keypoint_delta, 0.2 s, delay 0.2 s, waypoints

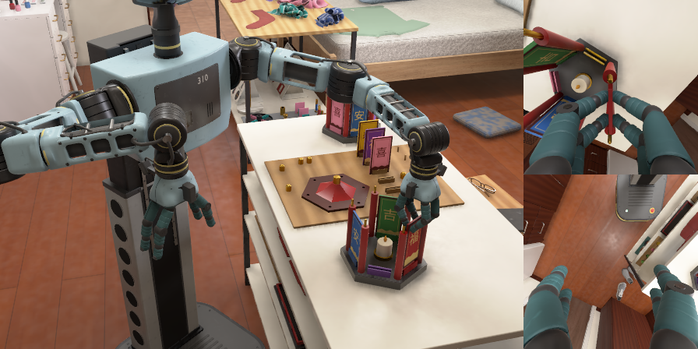R -167 665 902, 0 100 0, 68 0 74, 112, tips 19 -66 131, 19 66 131, -19 66 131, -19 -66 131. L 348 813 1128, -1 100 0, 67 0 -74, 0, tips 19 7 131, 19 -8 131, -19 -7 131, -19 8 130. Base. Camera 979, -1 51 86, 100 1 0

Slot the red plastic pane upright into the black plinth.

R500500500501500501501500501 L499516500502500500502500500t500488495i500522488m500522488r500480488 B500500499
